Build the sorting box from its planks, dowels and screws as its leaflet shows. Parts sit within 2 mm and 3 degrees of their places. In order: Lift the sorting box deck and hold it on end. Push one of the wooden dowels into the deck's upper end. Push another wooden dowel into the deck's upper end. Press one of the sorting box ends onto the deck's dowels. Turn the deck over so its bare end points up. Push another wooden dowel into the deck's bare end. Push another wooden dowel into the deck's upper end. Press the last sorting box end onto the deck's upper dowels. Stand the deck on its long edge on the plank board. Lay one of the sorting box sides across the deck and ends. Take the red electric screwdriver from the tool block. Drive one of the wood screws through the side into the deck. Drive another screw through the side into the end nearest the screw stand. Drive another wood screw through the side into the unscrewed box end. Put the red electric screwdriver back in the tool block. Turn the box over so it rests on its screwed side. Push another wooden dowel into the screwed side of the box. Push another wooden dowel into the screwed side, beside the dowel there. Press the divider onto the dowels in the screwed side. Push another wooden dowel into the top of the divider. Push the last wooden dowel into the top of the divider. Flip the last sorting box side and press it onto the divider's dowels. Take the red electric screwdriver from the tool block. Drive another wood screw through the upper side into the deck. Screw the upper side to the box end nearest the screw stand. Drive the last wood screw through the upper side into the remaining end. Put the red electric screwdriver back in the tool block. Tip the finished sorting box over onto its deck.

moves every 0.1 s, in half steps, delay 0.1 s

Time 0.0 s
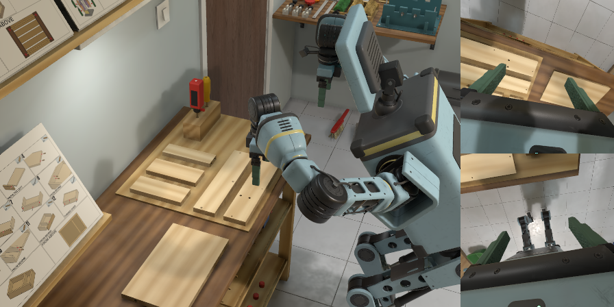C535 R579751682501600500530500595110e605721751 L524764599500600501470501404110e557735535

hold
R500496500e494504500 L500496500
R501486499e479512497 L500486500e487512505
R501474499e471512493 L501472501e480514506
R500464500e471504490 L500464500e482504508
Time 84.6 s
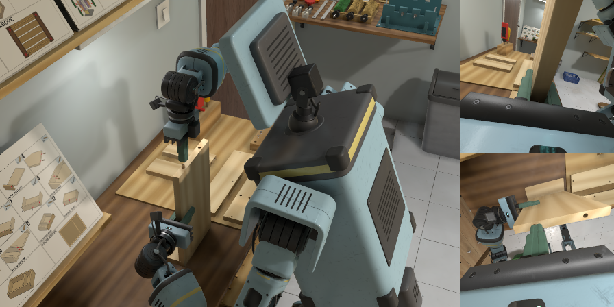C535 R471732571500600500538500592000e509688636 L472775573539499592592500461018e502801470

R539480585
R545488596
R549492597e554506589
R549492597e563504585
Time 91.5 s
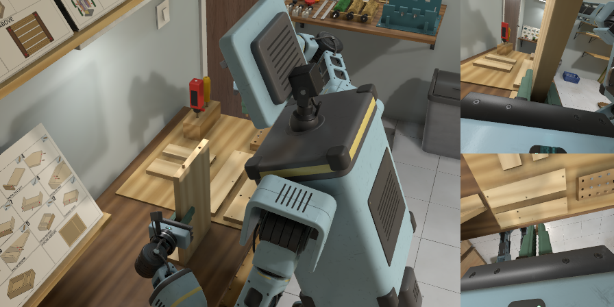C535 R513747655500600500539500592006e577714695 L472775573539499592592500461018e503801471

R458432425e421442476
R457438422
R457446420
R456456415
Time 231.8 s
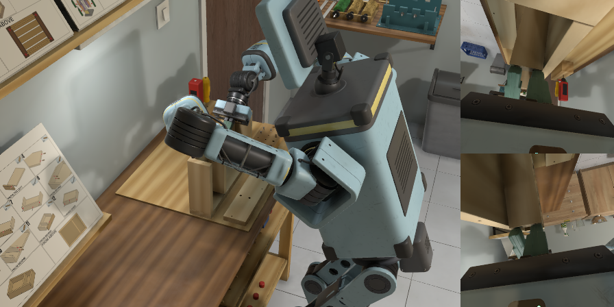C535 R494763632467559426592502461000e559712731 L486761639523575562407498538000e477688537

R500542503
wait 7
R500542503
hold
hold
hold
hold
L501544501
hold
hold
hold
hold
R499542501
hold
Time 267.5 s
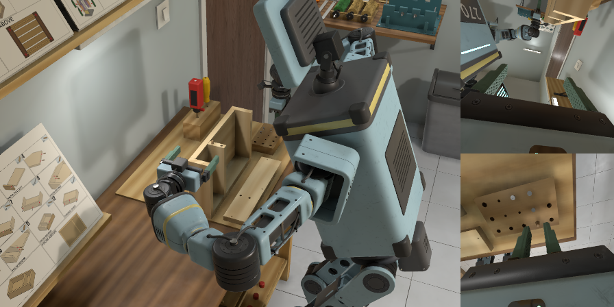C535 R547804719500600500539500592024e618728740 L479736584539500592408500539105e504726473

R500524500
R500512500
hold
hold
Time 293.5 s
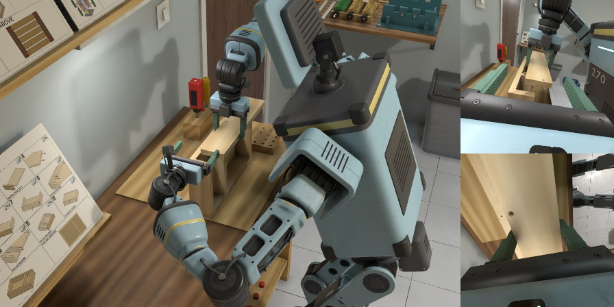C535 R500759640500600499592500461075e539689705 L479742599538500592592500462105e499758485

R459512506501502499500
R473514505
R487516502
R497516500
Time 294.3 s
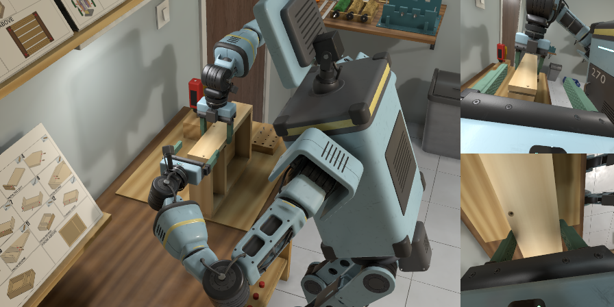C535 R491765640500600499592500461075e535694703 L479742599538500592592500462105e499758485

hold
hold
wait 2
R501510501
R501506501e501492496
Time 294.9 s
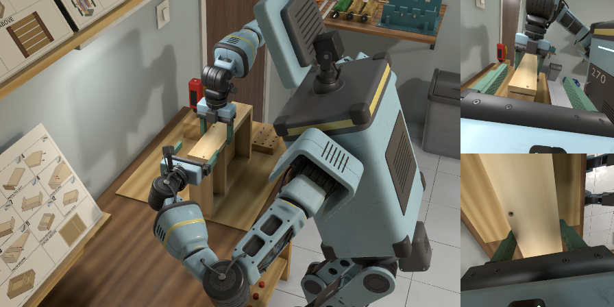C535 R491765640500600500592500461075e535694703 L479742599538500592592500462105e499758485

R500502500e501492496
R500500500e500500500
hold
R500498500500502500515
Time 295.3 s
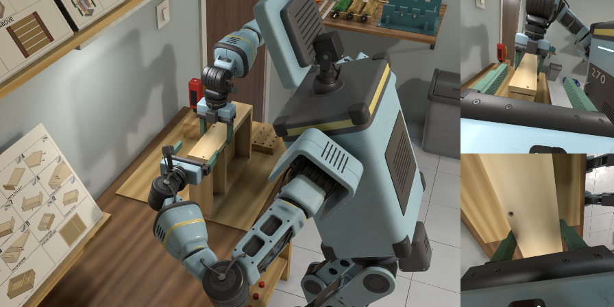C535 R491765640500600500592500461075e535693702 L479742599538500592592500462105e499758485

hold
hold
hold
R500504500
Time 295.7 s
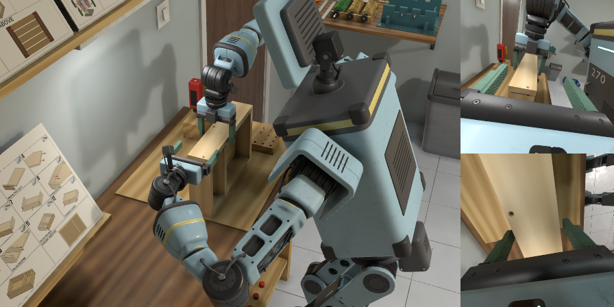C535 R491765640500600500592500461090e535693702 L479742599538500592592500462105e499758485

R498518493
R495536487
R492554482
R489564479497500500500
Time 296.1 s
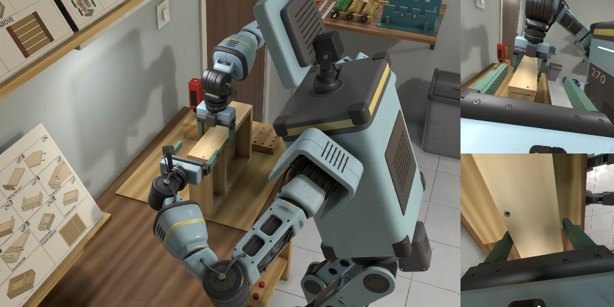C535 R491769639500600500592500460090e533695701 L479742599538500592592500462105e499758485

R491560483
R495546490
R498532496
R500526497e494508495
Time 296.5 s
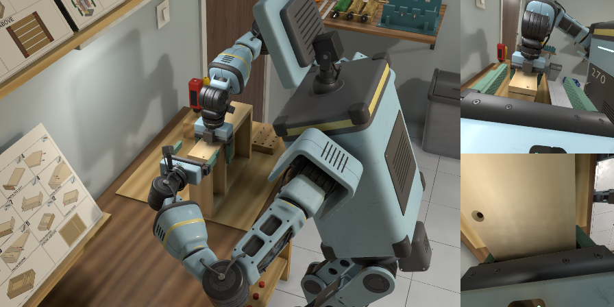C535 R489781636501600499592499460090e529702698 L479742599538500592592500462105e499758485

R500530500e496506496
R500538500e493516496
R500540500
R500542500
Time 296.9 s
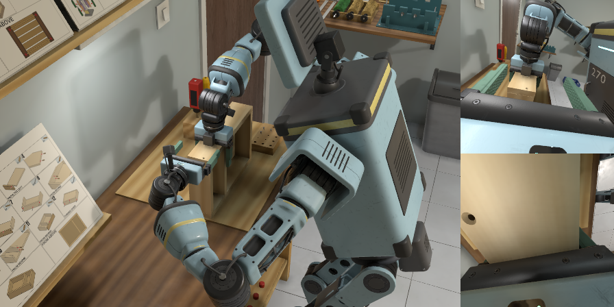C535 R489783635500600499592499460090e528702697 L480742599538500592592500462105e499758485

hold
R500544500
hold
hold
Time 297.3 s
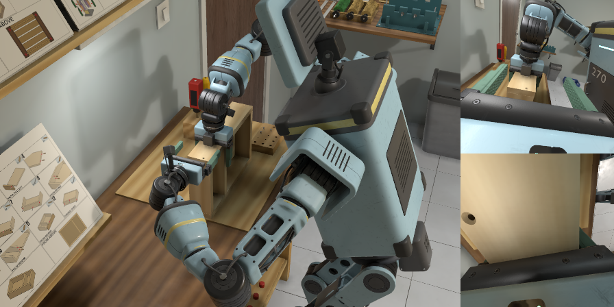C535 R489783635500600499592499460090e528703697 L480742599538500592592500462105e499758485

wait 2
R500530500
R500516500
R500486500
R501452499
R501414499
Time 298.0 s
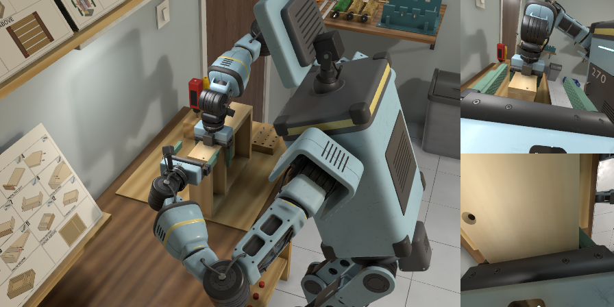C535 R489782635501600499592499460090e528702698 L479742599538500592592500462105e499758485

R503402503500498500500
R499410516500490500500e524460509
R493428534500480500500e528468517
R488452563501462499500
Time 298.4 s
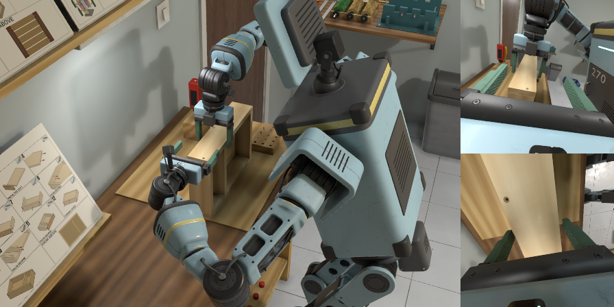C535 R489763637500600499593500463090e533694699 L479742599538500592592500462105e499758485

R485472587501448499480
R481486600500442500500
R480488601500440500500
R480488601501440499500
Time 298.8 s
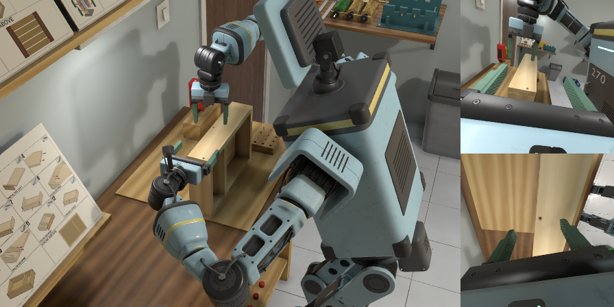C535 R485755654500600499600500497074e540695709 L479742599538500592592500462105e499758485

R481486600501440499500
R481486603501438501500e525514532
R481488603501438501500e527508527
R481488600501440499500
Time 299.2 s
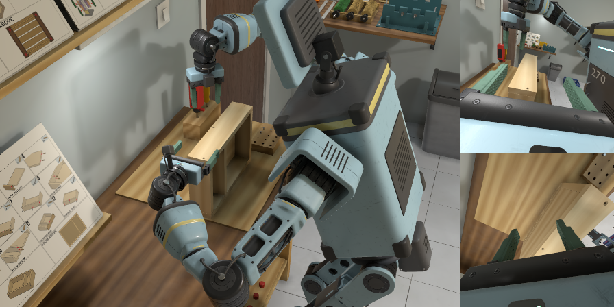C535 R481752675500600499591500541070e546699718 L479742599538500592592500462105e499758485

R480488601501440499500
R480488601501440501500
R483490601501442501500
R482498598501452499500
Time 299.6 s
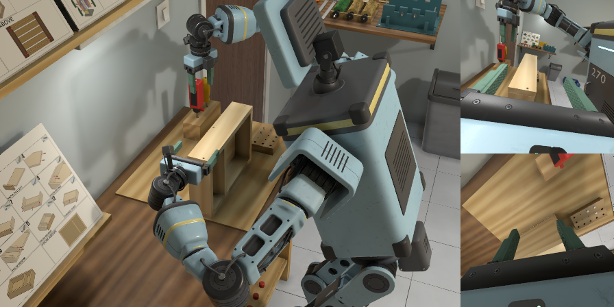C535 R476749697500600500564500577070e550702722 L479742599538500592592500462105e499758485

R481510597501464499500
R481524594501478501500
R481532591501488501500
R486530571
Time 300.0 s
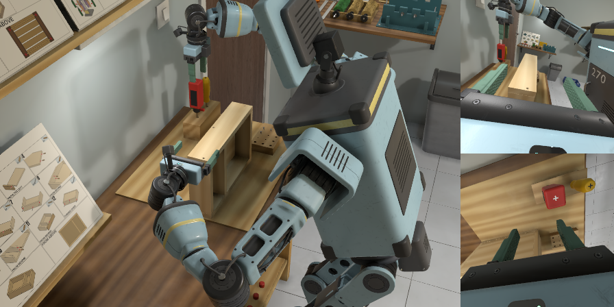C535 R472751719500600500541500591070e549706723 L479742599538500592592500462105e499758485

R489524550
R494512524
R497506509
hold
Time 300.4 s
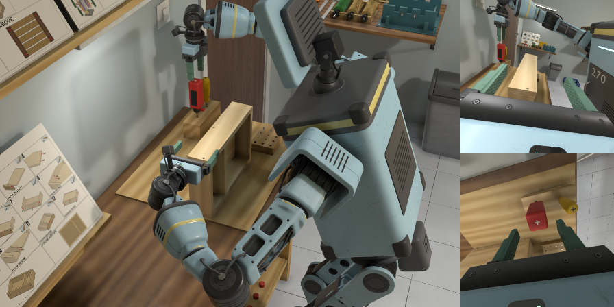C535 R470756730500600500539500592070e547709722 L479742599538500592592500462105e499758485

hold
R499512499
R499526499
R497546500499498499500
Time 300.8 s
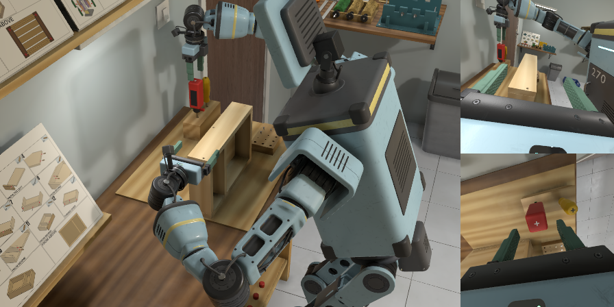C535 R470757730500600500539500592070e547710722 L479742599538500592592500462105e499758485

R497560500
R499572499
R500574500e502528507
R500566500e502524504
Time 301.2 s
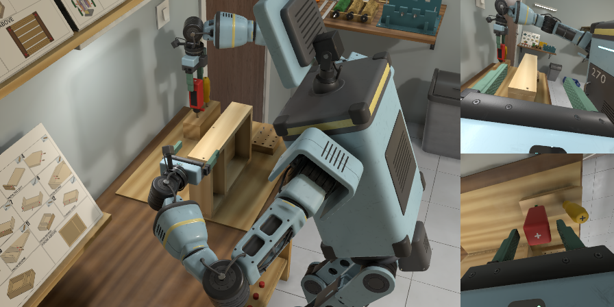C535 R470769730501600500538500592070e546715723 L479742599538500592592500462105e499758485

R500554500e500520503
R500534500
R500522500
hold
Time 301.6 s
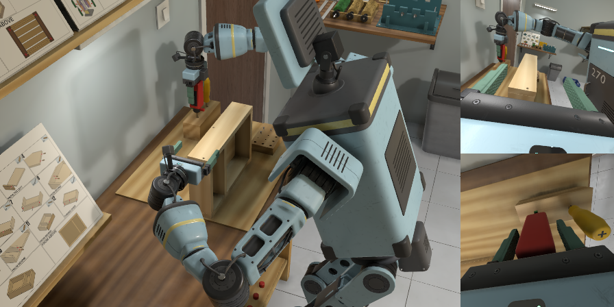C535 R470781730501600500538500592070e546720724 L479742599538500592592500462105e499758485

hold
R500500500500500500460
R500500500500500500460
R500500500500500500460
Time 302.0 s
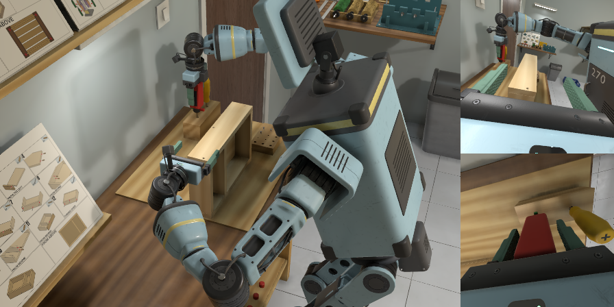C535 R470782730501600500538500592069e546720724 L479742599538500592592500462105e499758485

R500500500500500500460
R500500497500500500460
R500500497500500500490
R500498497500500500490
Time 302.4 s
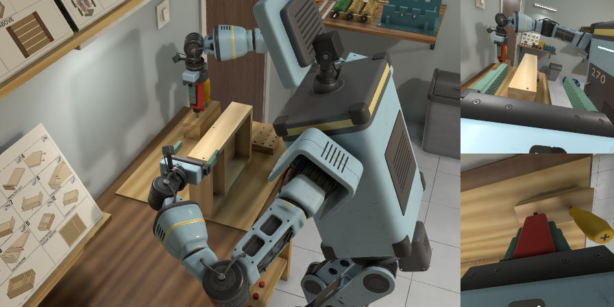C535 R470782730501600500538500592042e546720724 L479742599538500592592500462105e499758485

R500490500500500500490
R500476500
R499452499
R501436499
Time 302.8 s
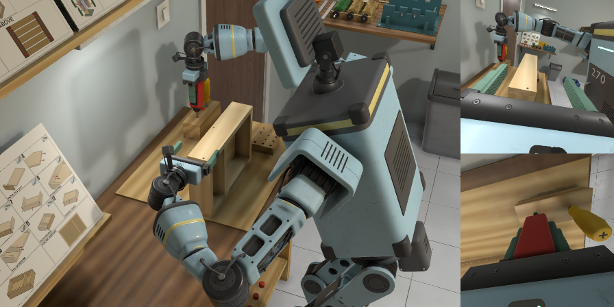C535 R470780730501600500538499592042e546719724 L479742599538500592592500462105e499758485

R501422499
R506420497
R527434495
R553460489
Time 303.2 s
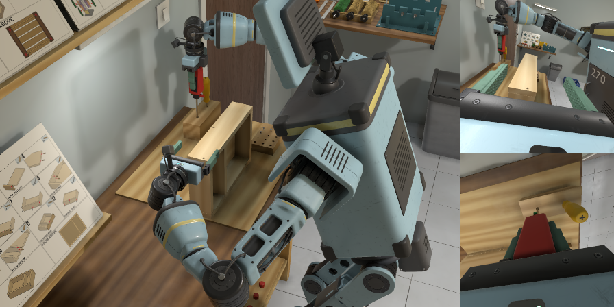C535 R470765730500600500538500592042e547712723 L479742599538500592592500462105e499758485

R582482486
R600496481
R607504479e601500547
R607506479e598502539
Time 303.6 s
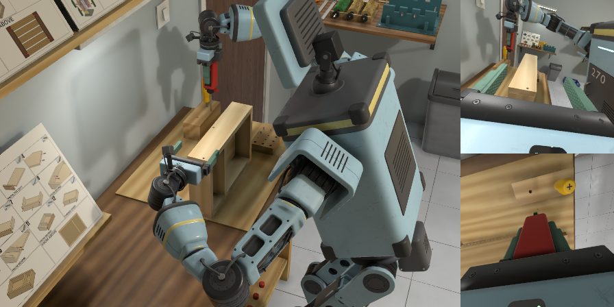C535 R486760727500600501538499592042e563710733 L479742599538500592592500462105e499758485

R608506478e599512532
R608506478e597516522
R608504478e595516518
R604508479e594524513
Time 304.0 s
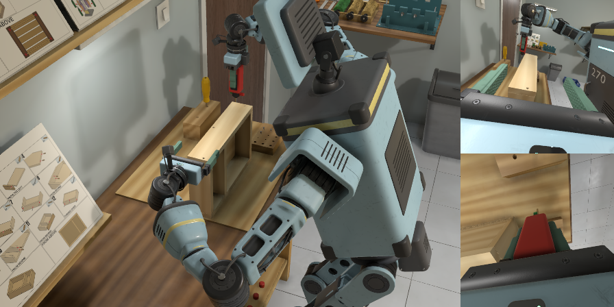C535 R506761723500600501538499592042e584712740 L479742599538500592592500462105e499758485

R587516483e581524507
R565526486
R535530492
R514528497500500500500
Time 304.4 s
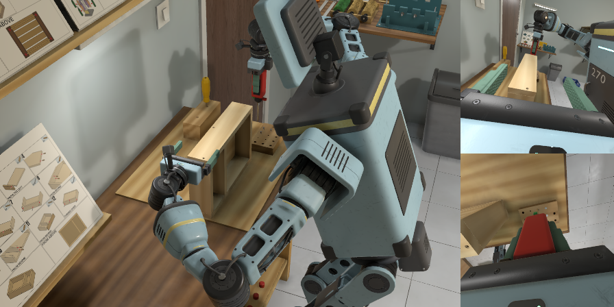C535 R527764719500600501538500592042e601717742 L479742599538500592592500462105e499758485

R503514500
R500504500
hold
hold
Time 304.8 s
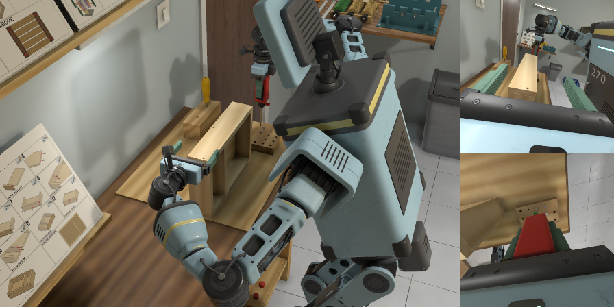C535 R529768719500600501538500592042e603718742 L479742599538500592592500462105e499758485

R501504496
R503514494
R503520494
R503522494
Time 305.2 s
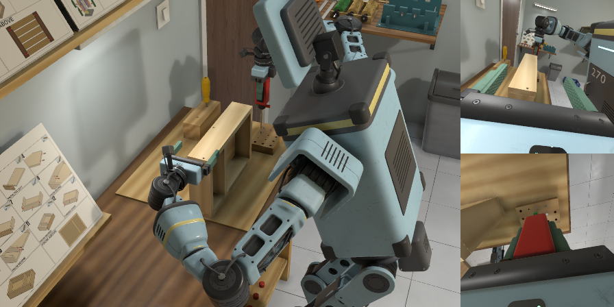C535 R530770718500600501538500592042e603719742 L479742599538500592592500462105e499758485

R501520496
R501516499
R500516500
hold
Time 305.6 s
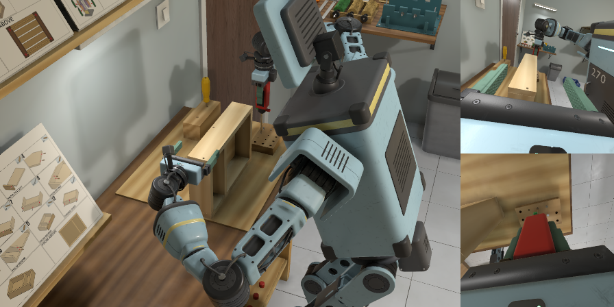C535 R530773717500600501538499592042e603720742 L479742599538500592592500462105e499758485

R500508500
R501502501
R501488501
R500470500
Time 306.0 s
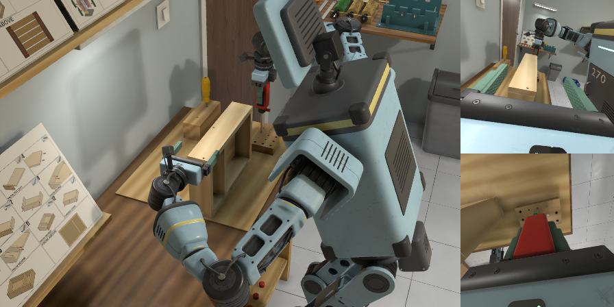C535 R530773717500600501538499592042e603720742 L479742599538500592592500462105e499758485

R500448500
R499434499
R494418495e487472496
R490404490e477460495
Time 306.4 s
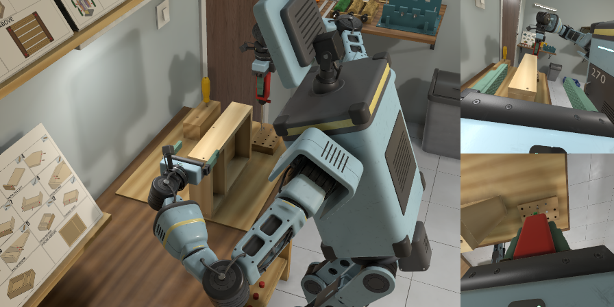C535 R530764717500600500538500592042e603718742 L479742599538500592592500462105e499758485

R485394486e470456494
R484392485e464454491
R481392485
R480392484
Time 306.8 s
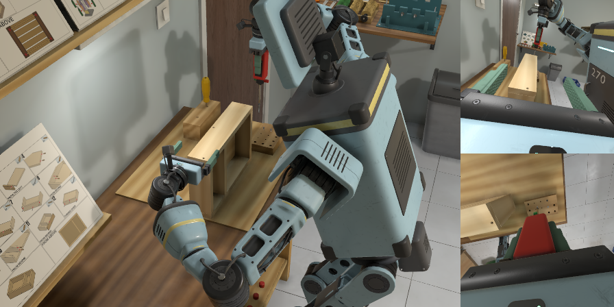C535 R526739714500600501538500592042e597709740 L479742599538500592592500462105e499758485

R479396481
R478400477e458446478
R475418466e458446475
R468436452500500500500e452452472
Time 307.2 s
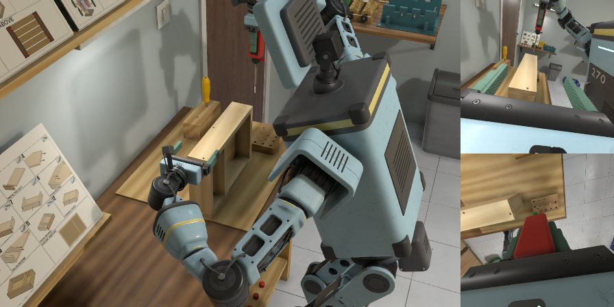C535 R522720711500600500538500592042e587698736 L479742599538500592592500462105e499758485

R458460436e446458469
R452480423e441466467
R446492411e436468463
R445500406499500501500e436472460
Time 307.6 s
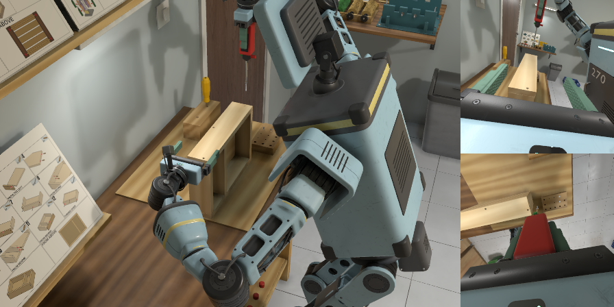C535 R512710695500600501538499592042e576689730 L479742599538500592592500462105e499758485

R445502403e432474453
R444504404e429478447
R444502404e431478442
R445504406e437480439
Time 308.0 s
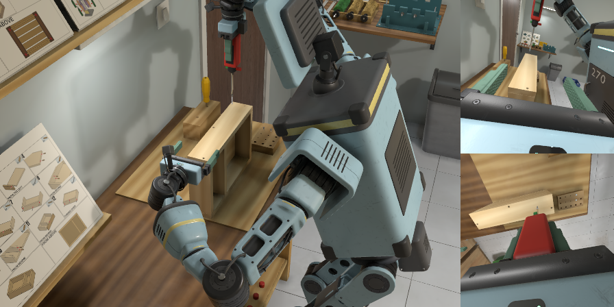C535 R501711674500600500538500592042e561683720 L479742599538500592592500462105e499758485

R450508416e443486441
R458512428e451494449
R473518453e466502469
R488518478e485506489
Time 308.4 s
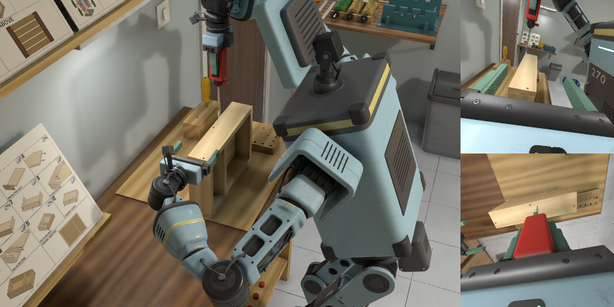C535 R491713658500600500538500592042e548680707 L479742599538500592592500462105e499758485

R497510494e499504501
hold
hold
hold
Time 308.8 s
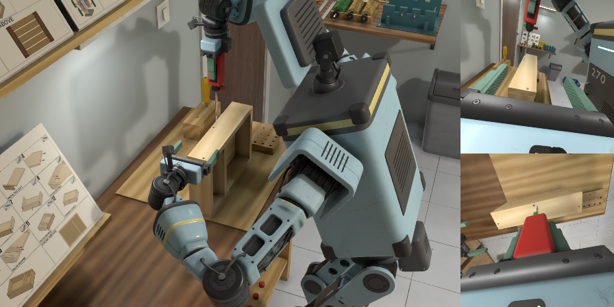C535 R490716656500600500538500592042e546681705 L479742599538500592592500462105e499758485

R496502496
R493504490
R490512488
R491516489
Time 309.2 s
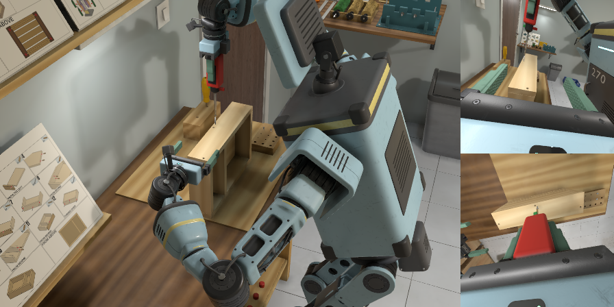C535 R489717654500600500538500592042e545681705 L479742599538500592592500462105e499758485

R494522495
R499526499
R501530501
R500530500
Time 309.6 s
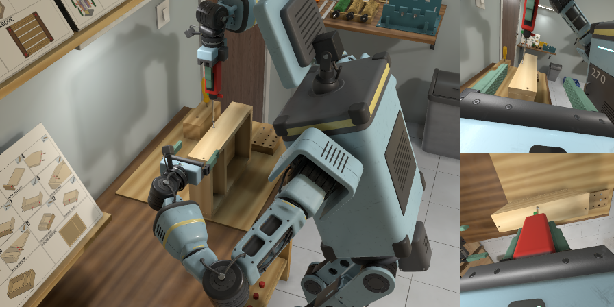C535 R488723653500600500538500592042e543683705 L479742599538500592592500462105e499758485

R500524500e500506506
R500528500e500506506
R499530501e497510506
R496532502e496512504
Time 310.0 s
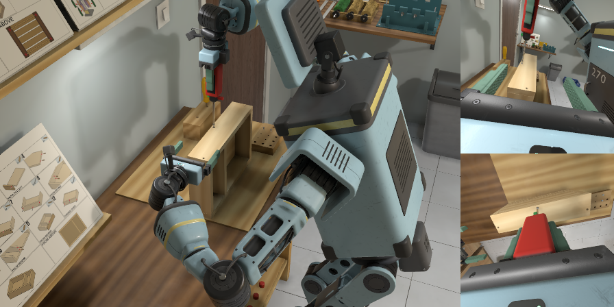C535 R488724653498600500538501592042e544684706 L479742599538500592592500462105e499758485

hold
hold
R497532500
R497534500
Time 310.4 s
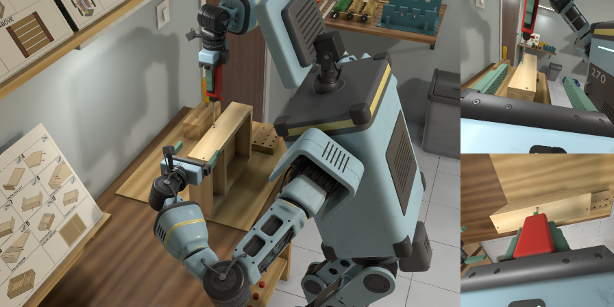C535 R488724653499600500538500592042e544684705 L479742599538500592592500462105e499758485

hold
R496534502
hold
R496534502
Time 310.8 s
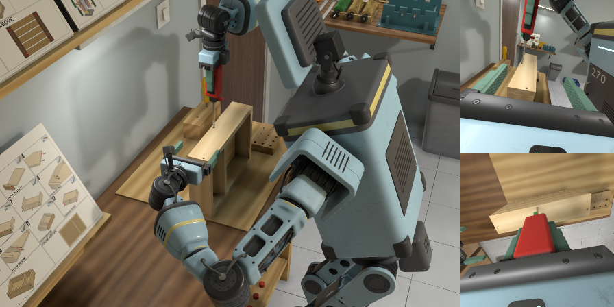C535 R488724653499600500538500593042e544684705 L479742599538500592592500462105e499758485

hold
R497534500
R497534500
hold
